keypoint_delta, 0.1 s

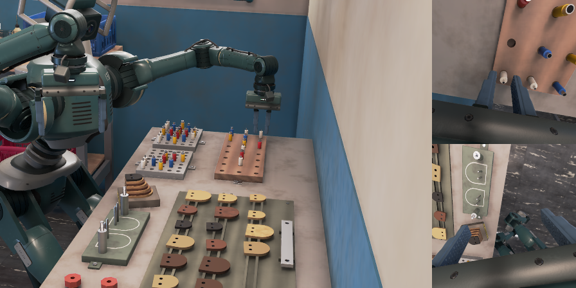R -283 393 1174, 0 100 0, -96 0 -28, 110. L 172 591 1826, 0 100 0, -99 0 11, 24. Base. Camera 640, 1 33 94, 100 -4 0

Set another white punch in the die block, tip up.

L499504500501500500501500500 B500500500
